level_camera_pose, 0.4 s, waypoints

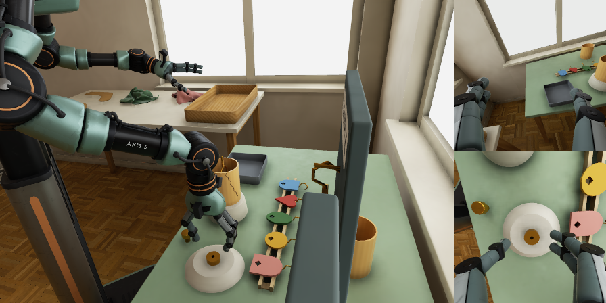R -77 496 540, 2 100 4, 95 0 -32, 63, tips 0 -41 146, 12 39 147, -12 39 147. L -159 254 1163, 91 32 -25, -35 29 -89, 126, tips 0 75 145, 12 -74 147, -12 -74 147. Base. Camera 578, -4 45 89, 100 8 0
R481624385502600504595500468063t500500500i500500500m500500500 L460563541591532475465529411126t500500500i500500500m500500500 B500500500

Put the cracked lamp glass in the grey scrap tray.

R483597410515588545595500468108t500478499i500523500m500523500
